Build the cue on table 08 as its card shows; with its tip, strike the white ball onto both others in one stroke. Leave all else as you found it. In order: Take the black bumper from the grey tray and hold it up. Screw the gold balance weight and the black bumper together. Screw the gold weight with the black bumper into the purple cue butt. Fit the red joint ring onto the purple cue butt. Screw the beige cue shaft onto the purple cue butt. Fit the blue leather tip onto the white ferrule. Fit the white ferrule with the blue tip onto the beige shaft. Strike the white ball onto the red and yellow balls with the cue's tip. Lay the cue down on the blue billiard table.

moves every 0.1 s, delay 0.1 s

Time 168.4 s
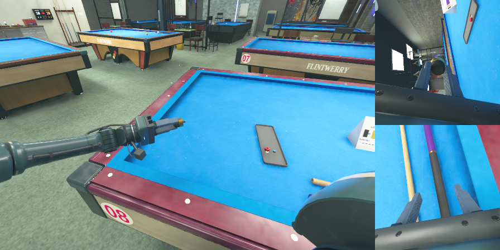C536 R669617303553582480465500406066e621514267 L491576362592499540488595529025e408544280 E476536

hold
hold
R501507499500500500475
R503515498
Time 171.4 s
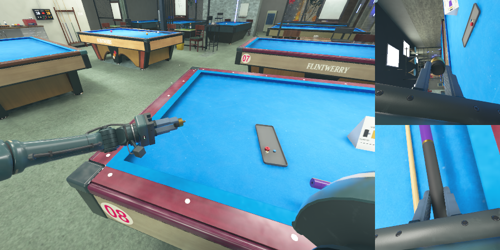C536 R670618306554583490470508405025e621515267 L491576362592500540490596524025e409543280 E476536

R463484538516494501500
R460486540517493501500
R459485541518492501500e502502487
R459485541518493501500
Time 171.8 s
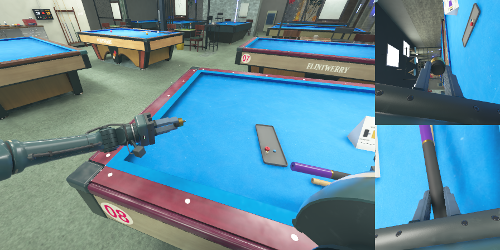C536 R654612322553583514478530407025e620511262 L491576362592500540490596524025e409543280 E476536

R459484540518493501500
R459484540518493501500
R459484541518493501500
R459484540518493501500
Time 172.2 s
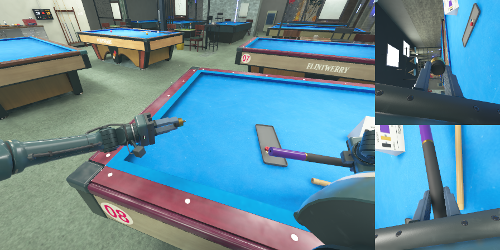C536 R637605340550576541487554417025e622514259 L491576362592500540490596524025e409543280 E476536

R459483540518492501500e505519507
R458483540518492501500e505522511
R458483540517493501500e504522516
R458482540518493501500
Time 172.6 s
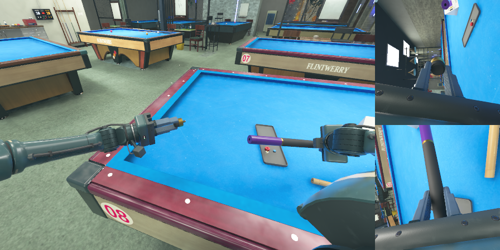C536 R619598358543563565494574433025e624522263 L491576362592500540490596524025e409543280 E476536

R459482539518493501500
R458481539518493501500
R458481538518493500500
R458481538518492500500
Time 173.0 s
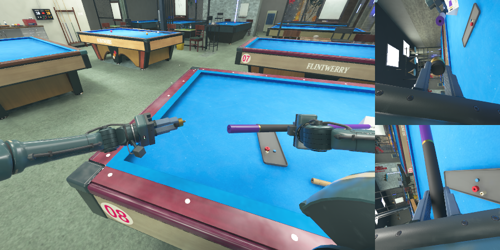C536 R601590375535544583498588453025e624531273 L491576362591500540490596524025e409543280 E476536

R459482538518492501500
R459481537518493501500
R459482535517494500500
R461484528515494500500
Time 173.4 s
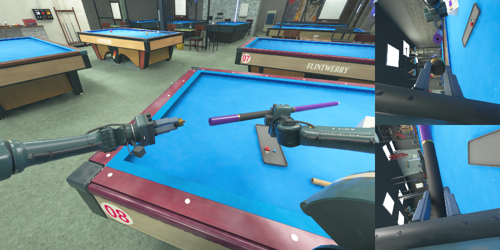C536 R584583391525521594501598478025e620540287 L491576362591500540490596524025e409543280 E476536

R465487519511495501500
R471491507507497500500
R476495499504499500500
R483498496
